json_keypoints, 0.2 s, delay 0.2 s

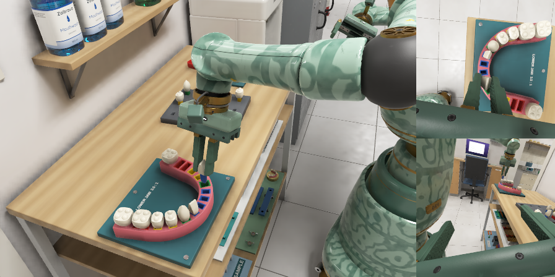R 305 -84 136, -18 98 -10, 89 20 41, 110. L 316 609 131, -3 32 -95, 99 13 1, 16. Camera -36 970 589, 54 -58 -61, -77 -64 -7
{"right": {"points": [326.2, -201.2, 147.7, 246.8, -96.9, 109.6, 362.6, -70.5, 162.3]}, "left": {"points": [320.4, 570.9, 244.6, 334.0, 611.4, 131.1, 298.7, 606.7, 130.7]}}

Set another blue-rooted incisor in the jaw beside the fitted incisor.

{"right": {"points": [326.2, -201.2, 147.8, 246.8, -97.0, 109.7, 362.7, -70.5, 162.4]}, "left": {"points": [316.4, 578.7, 244.5, 321.3, 618.7, 131.0, 301.6, 615.5, 130.8]}}
